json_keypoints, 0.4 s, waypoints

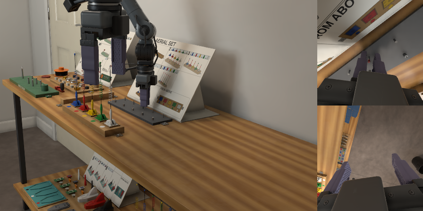R 522 -226 1100, 0 0 -100, 0 -100 0, 94. L 268 499 816, 0 0 -100, 15 -99 0, 17. Base. Camera 928 -904 1268, -38 88 -29, 92 40 2
{"right": {"points": [522.4, -226.0, 1219.7, 522.4, -169.0, 1099.7, 522.5, -283.0, 1099.7]}, "left": {"points": [268.3, 499.0, 935.9, 271.1, 480.6, 815.9, 265.5, 517.3, 815.9]}, "base": [0.0, 0.0, 0.000]}

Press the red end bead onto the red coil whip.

{"left": {"points": [268.2, 499.0, 936.0, 269.8, 489.1, 816.0, 266.7, 509.0, 816.0]}}
